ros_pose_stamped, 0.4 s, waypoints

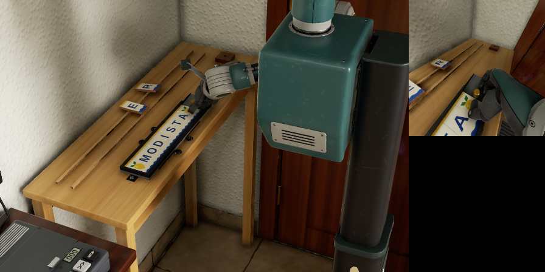R 483 -422 15, 50 4 -87, 13 -99 3, 20, tips 17 23 107, 17 72 107, 6 44 68, -10 41 59, -22 41 54. Base. Camera -217 1095 1082, 33 -75 -58, -92 -39 -2
pose: {position: {x: 0.4834, y: -0.4216, z: 0.0151}, orientation: {x: -0.963, y: -0.067, z: -0.259, w: 0.005}}
gripper: {position: 0.0202}
thumb: {thumb_x: 0.0172, thumb_y: 0.0225, thumb_z: 0.1066}
index: {index_x: 0.0169, index_y: 0.0715, index_z: 0.1074}
middle: {middle_x: 0.0063, middle_y: 0.0440, middle_z: 0.0681}
ring: {ring_x: -0.0097, ring_y: 0.0410, ring_z: 0.0591}
little: {little_x: -0.0217, little_y: 0.0406, little_z: 0.0537}
base: {forward: 0.0000, left: 0.0000, turn_left: 0.000}

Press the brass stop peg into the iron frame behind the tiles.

pose: {position: {x: 0.4830, y: -0.4210, z: 0.0292}, orientation: {x: -0.963, y: -0.067, z: -0.260, w: 0.005}}
gripper: {position: 0.0198}
thumb: {thumb_x: 0.0169, thumb_y: 0.0227, thumb_z: 0.1067}
index: {index_x: 0.0166, index_y: 0.0719, index_z: 0.1074}
middle: {middle_x: 0.0063, middle_y: 0.0439, middle_z: 0.0731}
ring: {ring_x: -0.0097, ring_y: 0.0400, ring_z: 0.0658}
little: {little_x: -0.0217, little_y: 0.0402, little_z: 0.0578}
base: {forward: 0.0000, left: -0.0002, turn_left: 0.000}
